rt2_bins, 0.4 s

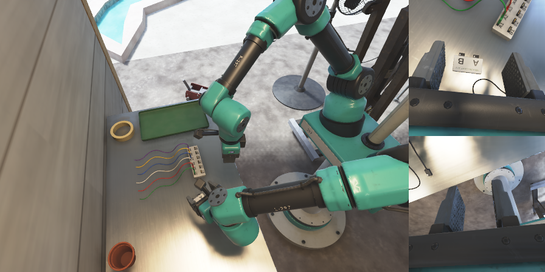R 620 -80 124, -1 0 -100, -33 -95 0, 37. L 749 10 90, 25 -78 -57, -95 -30 -1, 75. Camera 823 278 774, -19 -57 -80, -94 34 -2

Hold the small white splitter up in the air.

0 128 129 128 128 128 128 154 129 128 124 128 128 128 52
